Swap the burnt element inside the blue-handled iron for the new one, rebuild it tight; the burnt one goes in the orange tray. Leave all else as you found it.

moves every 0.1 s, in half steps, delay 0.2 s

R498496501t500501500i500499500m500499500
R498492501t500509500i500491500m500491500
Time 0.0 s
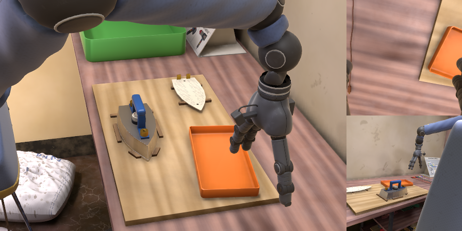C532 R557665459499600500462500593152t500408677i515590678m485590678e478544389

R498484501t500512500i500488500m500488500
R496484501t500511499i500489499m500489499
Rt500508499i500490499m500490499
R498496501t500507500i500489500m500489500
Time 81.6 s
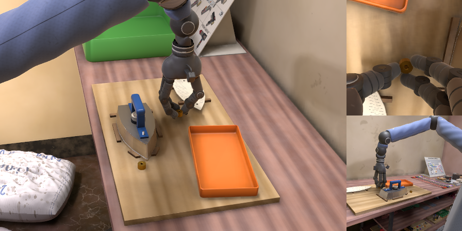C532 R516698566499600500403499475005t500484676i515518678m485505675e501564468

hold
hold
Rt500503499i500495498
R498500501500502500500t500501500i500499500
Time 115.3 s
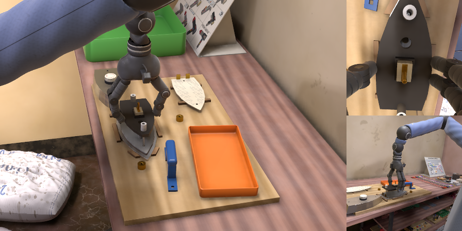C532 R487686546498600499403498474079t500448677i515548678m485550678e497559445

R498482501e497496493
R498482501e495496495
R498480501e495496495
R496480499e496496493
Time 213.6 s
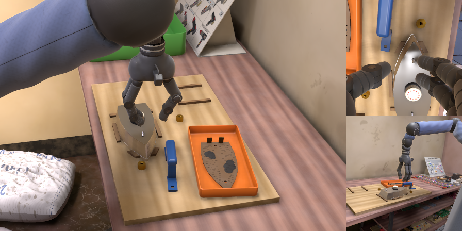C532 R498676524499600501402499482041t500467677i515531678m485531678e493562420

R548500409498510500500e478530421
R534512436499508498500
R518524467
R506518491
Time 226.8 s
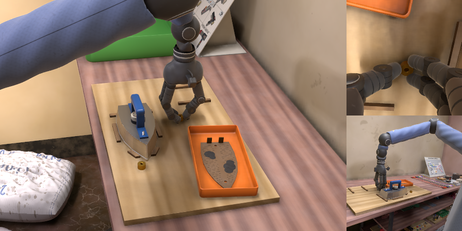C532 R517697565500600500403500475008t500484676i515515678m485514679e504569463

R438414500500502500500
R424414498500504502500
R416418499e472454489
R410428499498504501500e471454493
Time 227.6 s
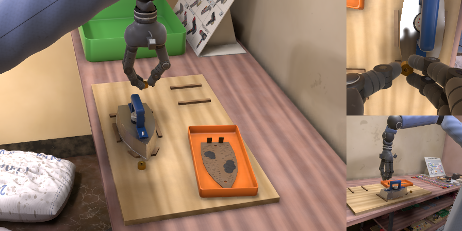C532 R489672564501600500402501479008t500484676i515515678m485514679e494552459

R485524501
hold
R496498501
hold
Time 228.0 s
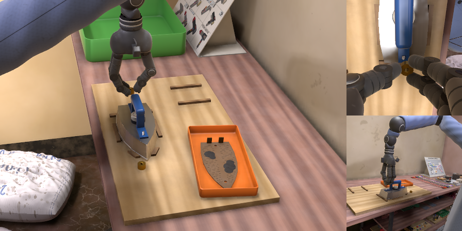C532 R482677564500600500402500480008t500484676i515515678m485514679e495554461

R498498501
R500502500
R502506500
R502508499
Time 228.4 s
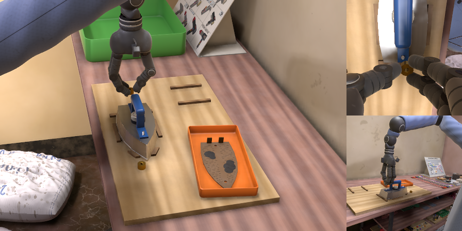C532 R482677564500600500402500480008t500484676i515515678m485514679e496554461

R502508499
R502508499
R502508500
R500508500
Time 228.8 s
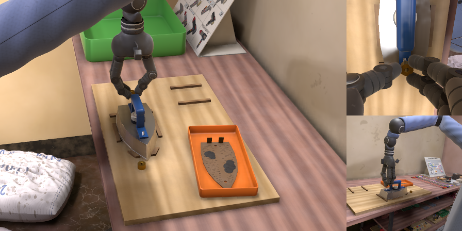C532 R483679563500600500402500480008t500484676i515515678m485514679e497556461

R498510500
R498510500
R498510501
R496508501
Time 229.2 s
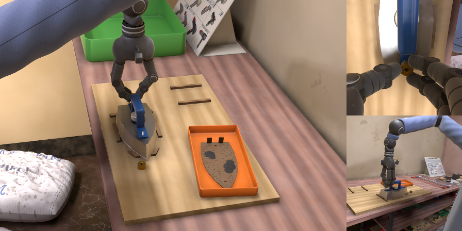C532 R483682563500600500402500480008t500484676i515515678m485514679e498557461

R496508501
R498508501
R498508501
R498508501t500508497i500493497m500490496
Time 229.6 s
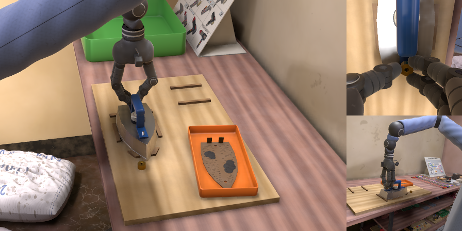C532 R483684563500600500402500480008t500484676i515515678m485514679e498558461

R498510501
hold
R498498501
hold
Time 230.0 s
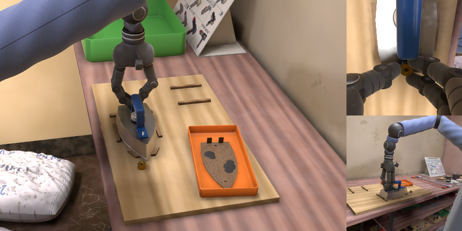C532 R483686563500600500402500480007t500484677i515514677m485513678e499560462

R498498501
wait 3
R498498500500536500500
R496498499500572500500
R497498497500588500500e510518494
R496498499500584500500
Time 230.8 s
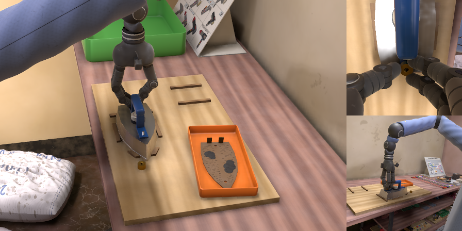C532 R483686563500600500400500497007t500484677i515514677m485513678e500562461

R496498499500554500500
hold
R498498501
R498498501498500500500
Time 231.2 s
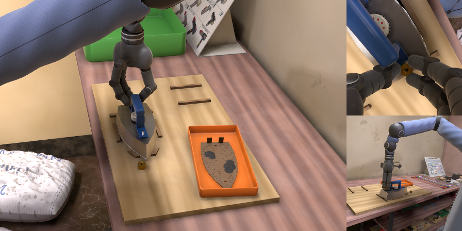C532 R483686563500600500409500542008t500484677i515514677m485513678e501564461

Rt500510496i500494498m500492497
Rt500507497i500495498m500494498
Rt500502499i500498499m500498499
R498498501500492500500t500499500i500501500m500501500
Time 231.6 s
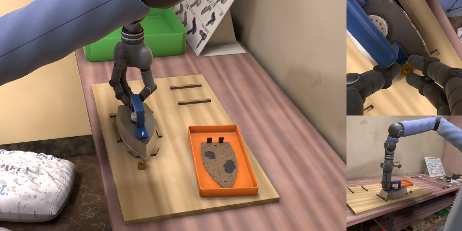C532 R483686563500600500410501543008t500484677i515514677m485513678e501563461

R498498501500460500500t500498500i500502500m500502500
R498498501500426500500t500497500i500503500m500503500e494488499
R496498499500406500500t500496500i500504500m500504500
R493498503500410500500t500490500i500512500m500514500e491484504
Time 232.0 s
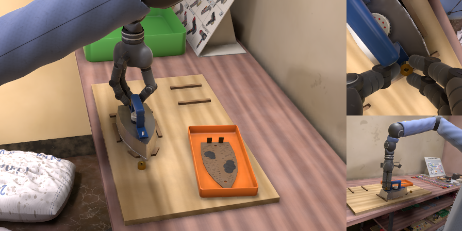C532 R483686563500600500405500532011t500482677i515516678m485515678e501563461

R477498517500444498500t500491500i500509501m500514500
R462500528m500509500
R469500511m500502500
R485498486500500500500i500501500
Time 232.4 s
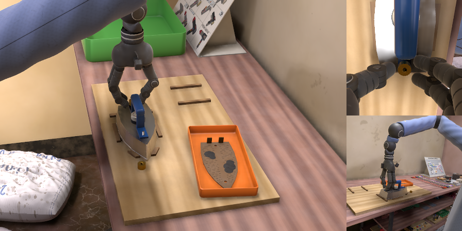C532 R481686564500600500403500476029t500473677i515525678m485526678e499559463

R500496467
R503498462
R506498465t500506499
R508498475t500508498
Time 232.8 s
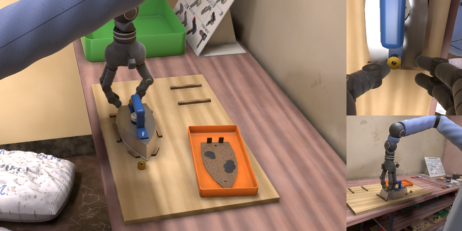C532 R478686562501600500403501474040t500465678i515527678m485528678e499560461

R515498508t500508498e501502502
R516498537e501500531
R495498548t500501500e500500545
R470498538t500498501e500502541
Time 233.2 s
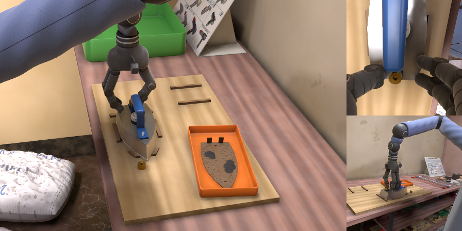C532 R481686560500600500403500475032t500473676i515527678m485528678e499560461

R471498510e501502513
R485498484e502502482
R498498467t500499500
R503498462
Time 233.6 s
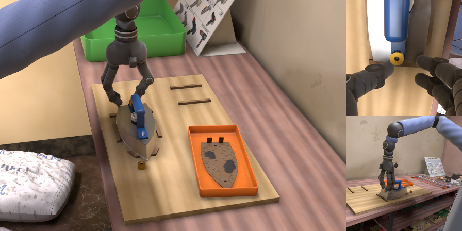C532 R478686565501600500403501475034t500471677i515527678m485528678e499559465

R508498465
R510498476t500506498
R515498508
R515498539t500502500
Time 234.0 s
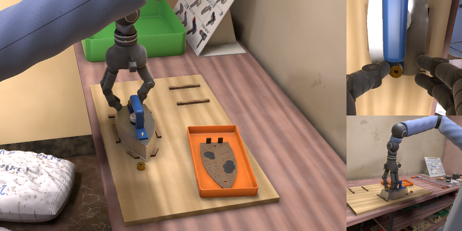C532 R479686559501600500403501475037t500468677i515527678m485528678e499560459

R494498550t500499501
R470498538e497496540
R471498510t500499500
R484496482
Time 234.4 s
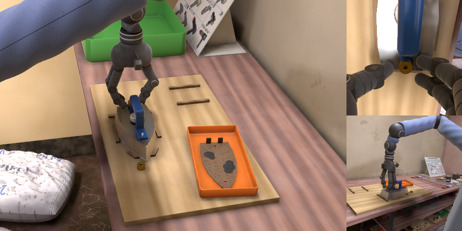C532 R481686564500600500403500475033t500472677i515527678m485528678e499560464

R498498467
R506498466
R509498469
R509498478t500505499
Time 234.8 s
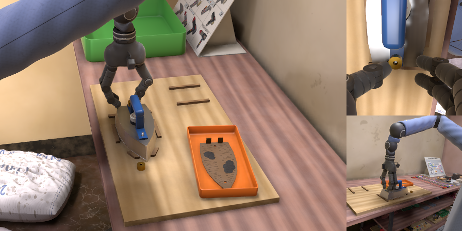C532 R478686562501600500403501475038t500467677i515527678m485528678e499560461

R515498506t500505499
R516498537t500502500e501502531
R492498550t500499500e499498547
R470498540t500499500e498498543
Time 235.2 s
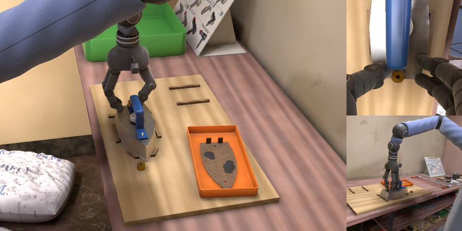C532 R481686559500600500403500475033t500471676i515527678m485528678e499560458

R471498510
R486498482
R500496467
R504498466
